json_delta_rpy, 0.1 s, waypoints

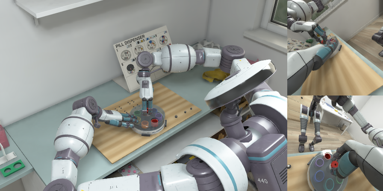R 675 -47 106, 0 0 -100, -73 69 0, 23, tips 21 35 153, 34 78 155, 9 79 154. L 684 156 52, 1 -6 -100, 10 99 -6, 35, tips 72 -128 92, 37 -177 119, 6 -189 126. Base. Camera -297 808 1147, 61 -52 -59, -65 -76 0

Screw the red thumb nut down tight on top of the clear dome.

{"right": {"position": {"x": 0.5, "y": 0.0, "z": -0.4}, "rotation": {"roll": -0.2, "pitch": -0.1, "yaw": -38.1}, "grip": 0.06, "thumb": {"thumb_x": 2.0, "thumb_y": 10.4, "thumb_z": -2.4}, "index": {"index_x": -0.8, "index_y": -3.0, "index_z": -1.4}, "middle": {"middle_x": 0.0, "middle_y": -3.8, "middle_z": -1.4}}, "left": {"position": {"x": 0.7, "y": 1.5, "z": -7.6}, "rotation": {"roll": 3.4, "pitch": 0.4, "yaw": 0.5}, "grip": 0.17, "index": {"index_x": 0.5, "index_y": 0.6, "index_z": 0.3}, "middle": {"middle_x": 0.6, "middle_y": 12.3, "middle_z": 12.7}}, "base": {"forward": 0.5, "left": -0.2, "turn_left": 0.0}}
